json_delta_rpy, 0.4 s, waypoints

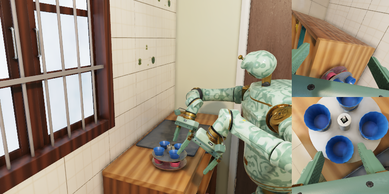R 483 9 106, 31 33 -89, 76 -65 3, 63. L 441 313 164, 56 -8 -82, 82 -12 57, 110. Base. Camera 505 1149 609, 13 -96 -23, -99 -13 -1

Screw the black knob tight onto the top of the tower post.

{"right": {"position": {"x": 2.5, "y": -36.3, "z": 6.3}, "rotation": {"roll": -7.8, "pitch": 4.3, "yaw": 14.2}, "grip": 0.54}, "left": {"position": {"x": -0.2, "y": -0.2, "z": 0.1}}, "base": {"forward": 0.1, "left": 0.1, "turn_left": 0.0}}
